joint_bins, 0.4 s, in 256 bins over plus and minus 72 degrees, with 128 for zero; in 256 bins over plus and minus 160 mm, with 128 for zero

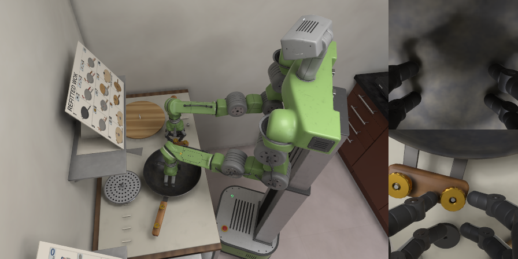R joints -18 3 72 19 38 -116 36, 543 -44 102, 0 0 -100, 93 37 0, 29, tips 19 -23 146, 18 22 146, -18 15 144, -18 -14 144. L joints -4 -20 87 17 31 -100 133, 491 166 30, 1 0 -100, 13 -99 0, 70, tips 18 43 147, 18 -43 146, -18 -43 146, -18 43 146. Torso joints 777. Base. Camera 200 825 1327, 16 -61 -78, -96 -29 2

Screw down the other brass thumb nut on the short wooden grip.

126 136 114 137 130 124 43 58 128 128 128 128 128 128 128 130 129 128 126 129 128 128 128 128 128 128 128 142 128 128 128 128 128 128 128 128 128 128 128 128 128 128 128 128
